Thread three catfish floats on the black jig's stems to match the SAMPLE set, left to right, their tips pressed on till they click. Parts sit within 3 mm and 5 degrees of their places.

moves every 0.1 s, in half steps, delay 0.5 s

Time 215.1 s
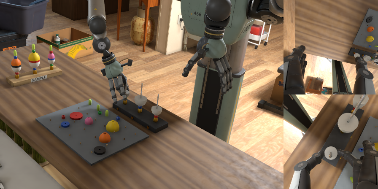C528 R495692616549586488479498402030t500476645i523587641m500523646r477588640e454588689 L562628521500600500418500557126t500576645i523426647m500426647r477426647e633537536

Rm500501500
Rt500499500
Rt500499500m500501500
Rt500498500m500501500
Rt500496500m500504500
Rt500495500i500505497m500503500r500505497
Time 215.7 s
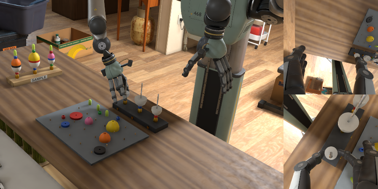C528 R496692616549586487478498402030t500476645i523587641m500524647r477588640e454589688 L562628521500600500418500557126t500576645i523426647m500426647r477426647e633537536

Ri500510493r500510493
Rt500498500i500511492r500511492
R502492501i500509493r500508493
R502480501i500507494r500506495
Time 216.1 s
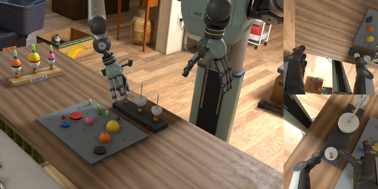C528 R496692617549586488478498402033t500474645i523587641m500525647r477588640e454589688 L562628521500600500418500557126t500576645i523426647m500426647r477426647e633537536

R502462501r500504496
R502446501r500503497
R500430496t500497500m500503500
R498414488t500494500i500501499m500506500
